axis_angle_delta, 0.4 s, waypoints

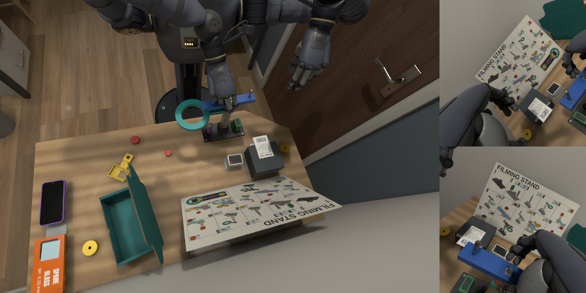R 409 47 235, 4 24 -97, 100 -2 3, 35, tips 14 20 124, 24 70 125, 6 70 126, -10 43 57, -22 42 51. L 420 220 332, 0 0 -100, -94 35 0, 43, tips 14 -18 124, 24 -76 126, 6 -76 125, -10 -40 66, -22 -39 59. Base. Camera 750 -140 784, -33 20 -92, 24 96 12

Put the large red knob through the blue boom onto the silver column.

right position: -0.1 0.0 0.5; gripper: 5.0; thumb: 0.1 -0.8 0.0; index: 0.0 1.1 0.0; middle: 0.0 1.2 -0.1; ring: 0.0 -0.2 0.9; little: 0.0 -0.2 0.5
left position: -0.2 0.4 0.0; gripper: 4.3; thumb: 0.0 0.0 0.0; index: 0.0 0.0 0.0; middle: 0.0 0.0 0.0; ring: 0.0 0.0 0.0; little: 0.0 0.0 0.0
